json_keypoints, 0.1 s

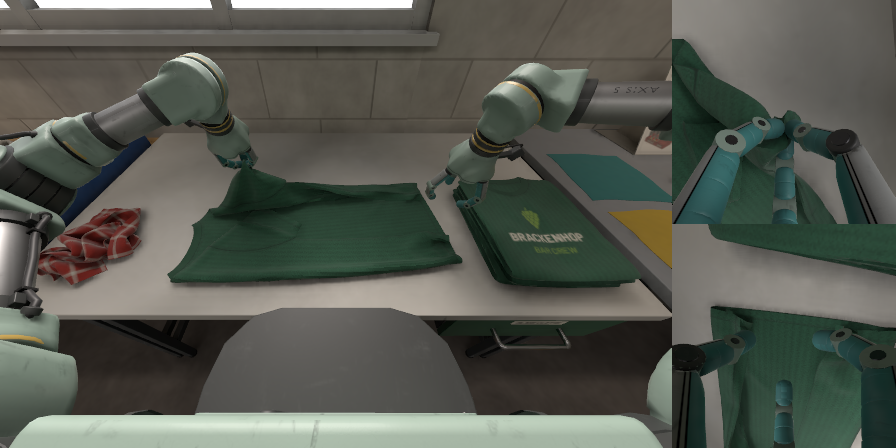R 522 -274 936, 25 0 -97, -91 33 -24, 60, tips 0 -38 147, 33 19 147, -33 19 147. L 610 240 964, 47 8 -88, 87 16 48, 2, tips 0 9 147, 8 -3 147, -7 -3 147. Base. Head 0 49. Camera 105 0 1297, 66 0 -75, 0 -100 0
{"right": {"points": [491.4, -273.8, 1051.7, 558.5, -287.1, 945.3, 485.6, -260.4, 926.1], "thumb": [0.0, -37.8, 146.8], "index": [33.1, 19.3, 146.8], "middle": [-32.8, 19.2, 146.5]}, "left": {"points": [554.1, 230.1, 1069.7, 619.6, 241.7, 969.2, 601.0, 238.3, 959.0], "thumb": [0.0, 9.4, 147.0], "index": [8.3, -3.4, 146.9], "middle": [-7.2, -3.2, 147.3]}, "base": [0.0, 0.0, 0.000], "head": [0.000, 0.850]}

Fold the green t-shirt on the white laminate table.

{"right": {"points": [491.2, -274.0, 1051.6, 558.4, -287.4, 945.2, 485.3, -260.5, 925.9], "thumb": [0.0, -37.6, 146.8], "index": [33.1, 19.6, 147.1], "middle": [-32.9, 19.2, 146.4]}, "left": {"points": [521.8, 227.4, 1061.5, 610.1, 242.3, 974.4, 550.6, 232.2, 940.1], "thumb": [0.0, -25.0, 120.5], "index": [-31.9, 18.8, 105.6], "middle": [31.7, 17.9, 105.6]}, "base": [0.2, 0.0, 0.000]}
